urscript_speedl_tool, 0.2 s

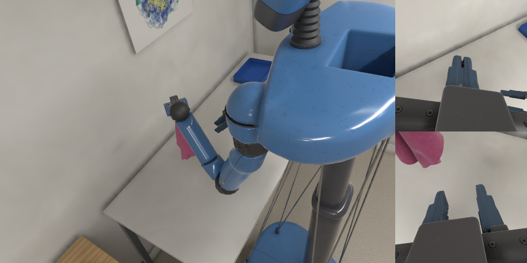R -65 1029 1124, -78 62 -1, -1 1 100, 43. L -234 795 1051, -24 47 85, 96 0 27, 2. Base. Camera 2086, -11 68 73, 99 16 0

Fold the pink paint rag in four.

speedl(in_tool([0.038, 0.043, -0.020, 0.33, 0.04, -0.26]), a=5) # right
rq_move(140) # right
speedl(in_tool([-0.003, 0.006, -0.006, -0.47, 0.00, 0.25]), a=5) # left
rq_move(255) # left
set_base([0.000, 0.000, 0.00])
